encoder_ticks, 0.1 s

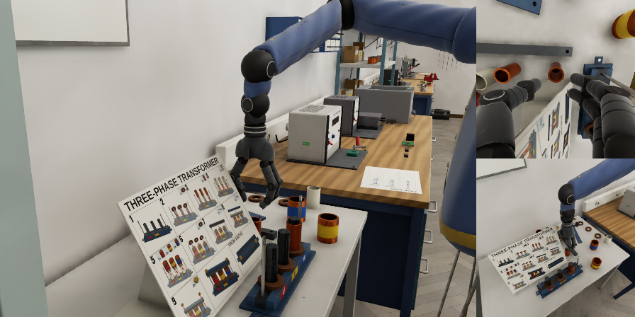R joints 104 23 -116 112 -67 5 -8, 667 -38 138, -1 0 -100, -99 -10 1, 48, tips 0 -36 176, 15 35 178, -15 35 178. Torso joints 794. Base. Camera 64 910 551, 55 -79 -26, -82 -57 1
3233,2309,733,3327,1287,2106,1953,48,0,-36,176,15,35,178,-15,35,178,794,0,0,2048

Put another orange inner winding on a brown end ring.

3220,2304,718,3326,1303,2081,1954,48,0,-36,176,15,35,178,-15,35,178,795,0,0,2048
